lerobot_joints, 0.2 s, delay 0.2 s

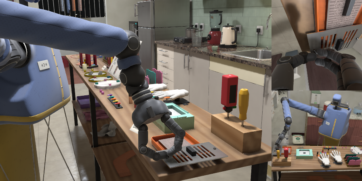R joints 123 56 -128 113 -69 -20 119, 813 -472 890, 47 -26 -85, 84 44 33, 0, tips 0 -12 158, 15 9 160, -15 6 159. Torso joints 552. Base. Camera 950 -1260 1300, -27 93 -25, 96 27 -4
{"j1.pos": 122.5, "j2.pos": 55.6, "j3.pos": -128.5, "j4.pos": 112.8, "j5.pos": -68.7, "j6.pos": -19.9, "j7.pos": 119.3, "grip.pos": 0, "thumb_x.pos": 0.0, "thumb_y.pos": -11.8, "thumb_z.pos": 158.3, "index_x.pos": 15.2, "index_y.pos": 9.4, "index_z.pos": 160.3, "middle_x.pos": -15.2, "middle_y.pos": 5.5, "middle_z.pos": 158.7, "t1.pos": 552.0, "forward.pos": 0.0, "left.pos": 0.0, "turn_left.pos": 0.0}

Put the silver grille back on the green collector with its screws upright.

{"j1.pos": 119.5, "j2.pos": 56.8, "j3.pos": -126.5, "j4.pos": 117.8, "j5.pos": -69.8, "j6.pos": -33.8, "j7.pos": 123.1, "grip.pos": 0, "thumb_x.pos": 0.0, "thumb_y.pos": -9.1, "thumb_z.pos": 156.6, "index_x.pos": 15.2, "index_y.pos": 5.9, "index_z.pos": 158.6, "middle_x.pos": -15.2, "middle_y.pos": 6.1, "middle_z.pos": 159.1, "t1.pos": 552.0, "forward.pos": 0.0, "left.pos": 0.1, "turn_left.pos": 0.0}
